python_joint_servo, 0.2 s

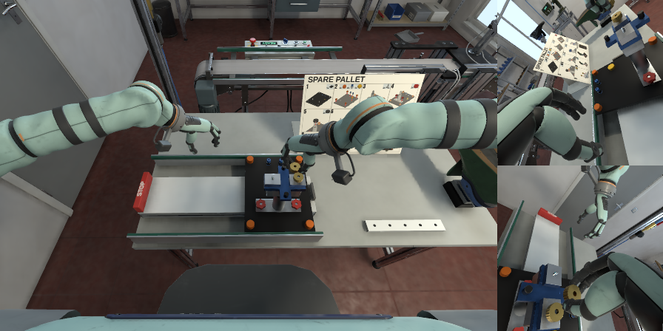R joints 73 69 -81 131 74 -51 48, 369 -109 291, 0 0 -100, 58 82 0, 17, tips 13 23 105, 21 52 105, 6 52 105. L joints 57 56 -62 105 92 -58 13, 462 120 250, 0 0 -100, -50 87 0, 46, tips 13 -10 105, 20 -68 106, 5 -69 105. Torso joints 378. Base. Head 0 54. Camera 76 0 718, 57 0 -82, 0 -100 0
right.servo_j([1.276, 1.196, -1.412, 2.292, 1.294, -0.897, 0.844])
right.gripper.move(0.017)
right.move_thumb(0.013, 0.023, 0.105)
right.move_index(0.021, 0.052, 0.105)
right.move_middle(0.006, 0.052, 0.105)
left.servo_j([0.986, 0.982, -1.074, 1.835, 1.604, -1.008, 0.221])
left.gripper.move(0.046)
left.move_thumb(0.013, -0.010, 0.105)
left.move_index(0.020, -0.068, 0.106)
left.move_middle(0.005, -0.069, 0.105)
torso.move(0.378)
base.move(0.000, 0.000, 0.000)
head.move(0.001, 0.948)

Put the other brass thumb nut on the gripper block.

right.servo_j([1.287, 1.073, -1.416, 2.244, 1.288, -0.911, 0.835])
right.gripper.move(0.002)
right.move_thumb(0.014, 0.037, 0.101)
right.move_index(0.019, 0.046, 0.103)
right.move_middle(0.005, 0.043, 0.101)
left.servo_j([0.986, 0.982, -1.074, 1.837, 1.602, -1.008, 0.223])
left.move_index(0.020, -0.069, 0.106)
